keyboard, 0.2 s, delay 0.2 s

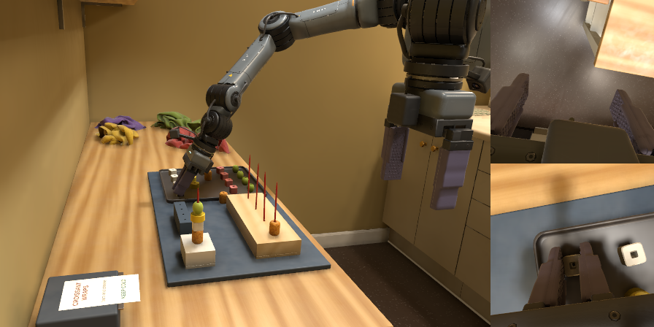R -167 433 1123, -48 87 -13, -27 0 96, 19. L 226 178 514, 0 100 0, -27 0 96, 94. Base. Camera 471, 1 30 95, 100 -4 0

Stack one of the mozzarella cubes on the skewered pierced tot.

R> d27 r23 s24 x2
